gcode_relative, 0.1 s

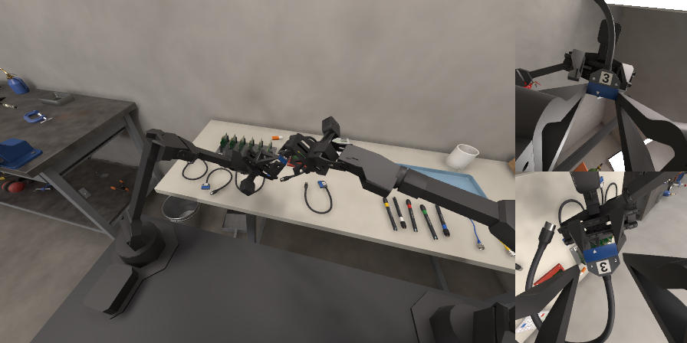R 339 51 268, 51 67 -54, -18 70 69, 54. L 328 71 251, -36 -70 62, -17 70 69, 34. Camera -128 21 659, 69 18 -71, 26 -97 0

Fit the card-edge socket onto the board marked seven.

T1 G91 G1 X-1.4 Y1.0 Z1.6 A0.1 B0.2 C0.1 S24.2
T2 G91 G1 X-0.9 Y-1.2 Z-1.1 A0.2 B0.1 C-0.3 S24.5
